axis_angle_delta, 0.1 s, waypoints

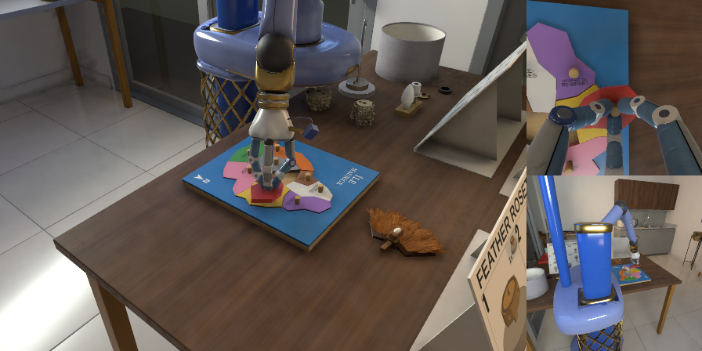R 328 -465 84, 18 -30 -94, -51 -84 17, 8, tips 0 -11 146, 12 6 146, -10 6 146. Base. Camera 759 -1016 602, -51 63 -58, 78 63 0

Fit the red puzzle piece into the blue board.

position: -2.7 5.7 -0.1; rotation: 0.07 0.06 -1.00 24.7; gripper: 0.0; thumb: 0.0 1.1 -0.5; index: -1.4 -0.8 -0.8; middle: 1.5 -0.8 -0.9
base: 0.0 0.0 0.0
